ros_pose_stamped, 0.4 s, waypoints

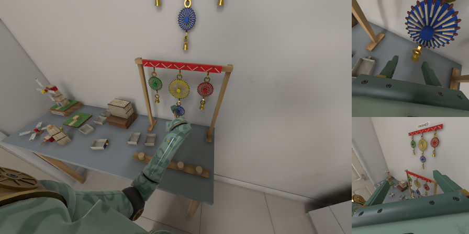R 340 -114 665, 54 84 -8, 84 -53 9, 110. L 563 215 118, 66 35 -66, 44 -90 -4, 60. Base. Head 24 42. Camera 149 34 584, 68 30 -67, 41 -91 0
right_pose: {position: {x: 0.3403, y: -0.1144, z: 0.6647}, orientation: {x: -0.627, y: -0.381, z: -0.611, w: 0.297}}
right_gripper: {position: 0.1100}
left_pose: {position: {x: 0.5633, y: 0.2150, z: 0.1185}, orientation: {x: -0.891, y: -0.197, z: -0.394, w: 0.111}}
left_gripper: {position: 0.0598}
base: {forward: 0.0000, left: 0.0000, turn_left: 0.000}
head: {pan: 0.421, tilt: 0.732}

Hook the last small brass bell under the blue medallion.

right_pose: {position: {x: 0.3397, y: -0.1140, z: 0.6649}, orientation: {x: -0.627, y: -0.381, z: -0.612, w: 0.296}}
left_pose: {position: {x: 0.4853, y: 0.2412, z: 0.1687}, orientation: {x: -0.891, y: -0.198, z: -0.393, w: 0.111}}
